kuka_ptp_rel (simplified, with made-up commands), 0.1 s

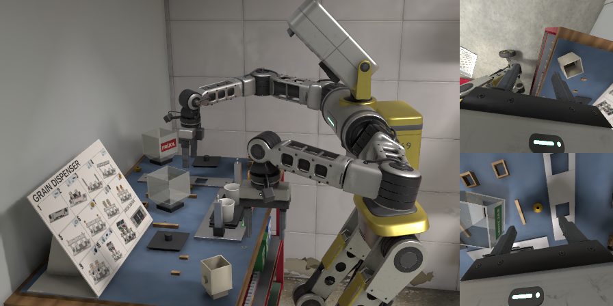R joints 94 50 -96 83 -90 85 -131, 521 -300 911, 6 -2 -100, -28 -96 0, 86. L joints 124 83 -113 118 -81 98 -71, 344 369 977, 0 0 -100, 96 -27 0, 66. Torso joints 366. Base. Camera 484 1582 1628, -5 -94 -35, -100 6 -3

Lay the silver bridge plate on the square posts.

R: PTP_REL {A1 -1.25, A2 0.16, A3 -0.03, A4 -3.69, A5 0.33, A6 -0.62, A7 -3.81}
